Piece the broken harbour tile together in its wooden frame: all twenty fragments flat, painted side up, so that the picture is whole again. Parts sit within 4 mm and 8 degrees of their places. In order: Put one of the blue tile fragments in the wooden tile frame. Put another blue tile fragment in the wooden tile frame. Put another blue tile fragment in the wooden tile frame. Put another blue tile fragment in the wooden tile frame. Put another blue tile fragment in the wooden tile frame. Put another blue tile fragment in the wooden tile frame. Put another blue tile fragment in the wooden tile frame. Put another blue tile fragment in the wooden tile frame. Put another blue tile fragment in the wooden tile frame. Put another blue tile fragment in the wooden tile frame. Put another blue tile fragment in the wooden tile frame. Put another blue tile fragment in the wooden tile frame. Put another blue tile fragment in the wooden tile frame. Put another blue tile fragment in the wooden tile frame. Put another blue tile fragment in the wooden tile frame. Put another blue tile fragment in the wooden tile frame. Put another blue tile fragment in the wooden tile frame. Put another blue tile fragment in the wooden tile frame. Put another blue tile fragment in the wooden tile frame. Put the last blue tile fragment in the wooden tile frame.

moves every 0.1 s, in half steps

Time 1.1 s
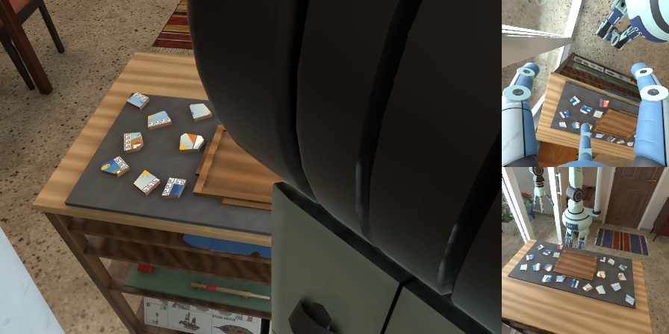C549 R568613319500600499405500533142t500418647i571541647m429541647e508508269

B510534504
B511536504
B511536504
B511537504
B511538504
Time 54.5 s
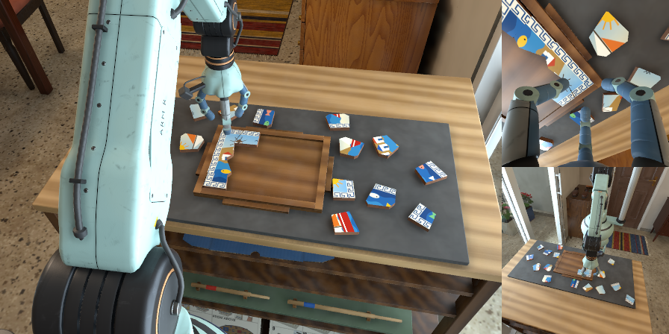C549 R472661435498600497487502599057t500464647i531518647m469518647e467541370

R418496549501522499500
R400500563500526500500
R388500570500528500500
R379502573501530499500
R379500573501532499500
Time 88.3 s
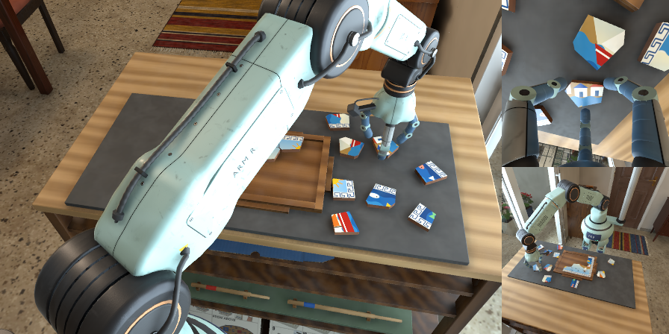C549 R562671421500600500529500596064t500460647i534520647m466520646e511564365

hold
hold
Rt500505500i496497500m504498500
hold
Rt500505500i496497500m504498500
Rt500505500i496498500m504498500
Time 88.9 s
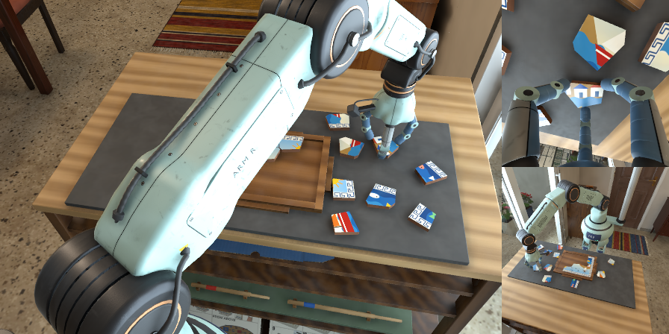C549 R562671421500600500529500596054t500466647i530517647m470518646e511564365

Rt500505500i496498500m504498500
Rt500499500i499500500m504498500
R500502500t500503499i496498499m503498499
Rt500506498i493496498m506496498
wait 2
R500502500t500505499i493497498m506496498
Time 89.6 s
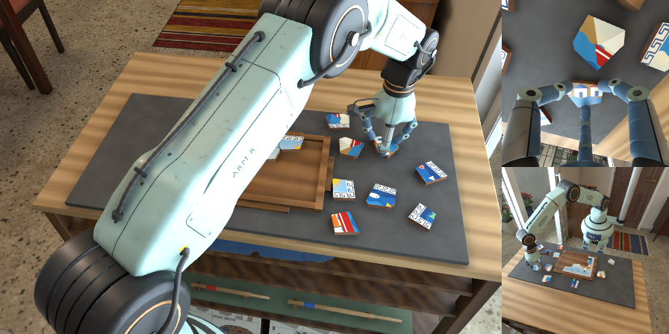C549 R562671421500600500529500596045t500471645i527515646m473516646e511564365

Rt500504499i492497498m507496498
R500500500t500504499i491496497m508495497
Rt500505499i490495497m510495497
R500498500
Rm510495497
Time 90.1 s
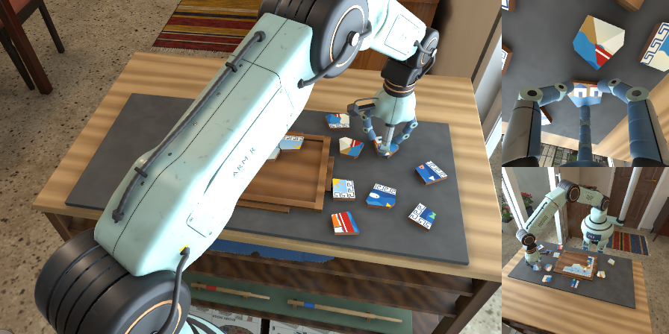C549 R562671421500600500529500596044t500471646i526514646m473515646e511564365

R500498500
R500496500
R500494500
R500490500
R497486500500502500500
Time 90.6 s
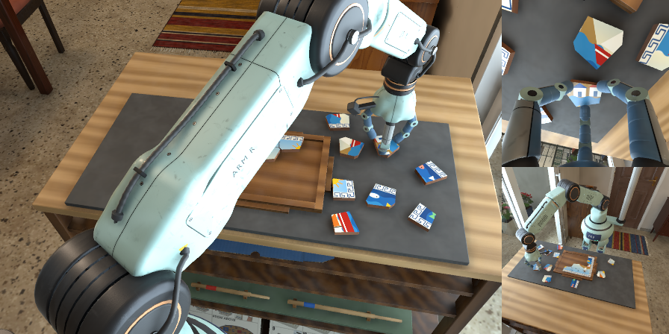C549 R562669421500600500529500596044t500471646i525514646m473515646e511563365

R484476496500512500500
R466468495500524500500
R439464492500542500500
R415466489499560501500
R393478485499576501500
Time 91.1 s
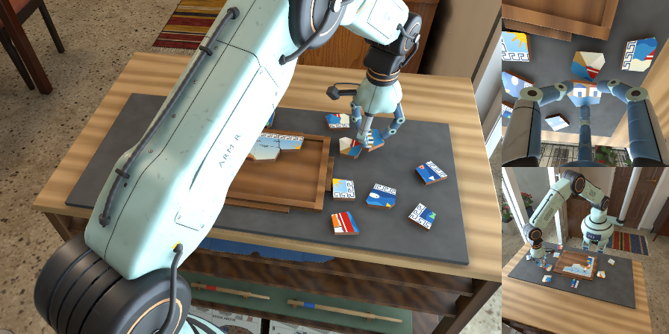C549 R550662419500600500557500582044t500471646i525514646m473515646e503551363

R381492481499588501500
R375500481499592501500
R376500483499590501500
R374500483500592500500
R376500483500592500500
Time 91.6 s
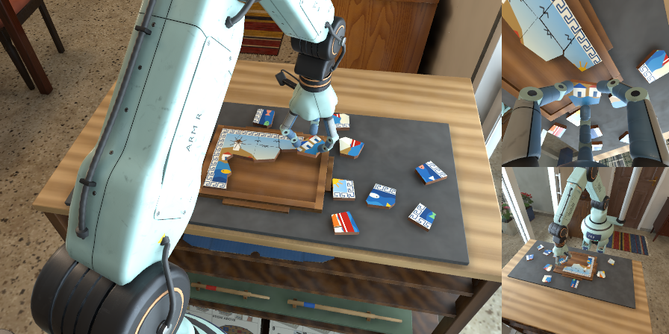C549 R517661414501600500599499514043t500471646i525514646m473515646e486536360

R375500481500592503500
R378500481500590503500
R393500485500578503500
R416502490499562501500
R442508492499544501500
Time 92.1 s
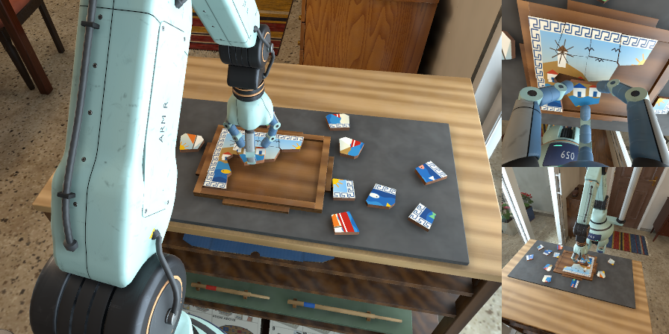C549 R487661410501600500582499442043t500471646i525514646m473515646e472529357

R466516495499526501500
R486518498501512501500
R497518500
hold
R500502500
